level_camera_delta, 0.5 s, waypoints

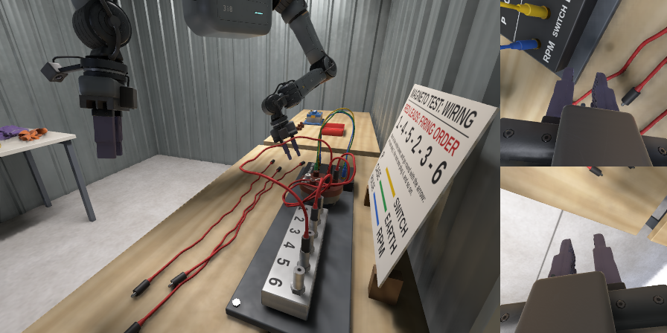R -260 134 409, -7 98 -20, 22 -18 -96, 25. L 166 312 862, 41 89 -19, -90 43 9, 25. Base. Camera 396, -1 39 92, 100 2 0

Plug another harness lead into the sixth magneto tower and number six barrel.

R500500500 L500500500 B502501623
